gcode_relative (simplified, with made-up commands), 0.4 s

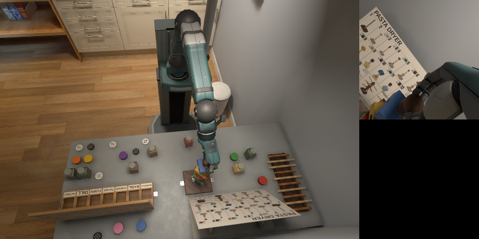R 663 49 363, 1 -8 -100, 99 17 0, 31, tips 16 22 125, 22 68 125, 4 67 125. Base. Camera 896 -115 1115, -50 9 -86, 11 99 3

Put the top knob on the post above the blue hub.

G91 G1 X-2.4 Y-0.2 Z-0.4 A0.0 B0.0 C0.0 S15.8
M100 (thumb) -0.9 -0.1 0.2
M100 (middle) 0.7 1.2 0.8
